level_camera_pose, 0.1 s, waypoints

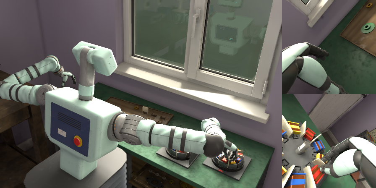R 442 948 1065, 7 100 -2, 93 -7 -36, 2, tips 13 32 105, 21 45 106, 5 47 105. L -429 812 1550, 0 100 0, -58 0 -82, 81, tips 13 10 103, 18 -89 104, 3 -90 105. Base. Camera 1782, 1 49 87, 100 -1 0
R610737516507600498593493464002t500500500i500500500m500500500 L393703637500600500442500418081t500500500i500500500m500500500 B500500500

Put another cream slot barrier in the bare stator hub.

R610737516507600498593493464009t500496500i500506500m500505500 L393703638500600500442500418081
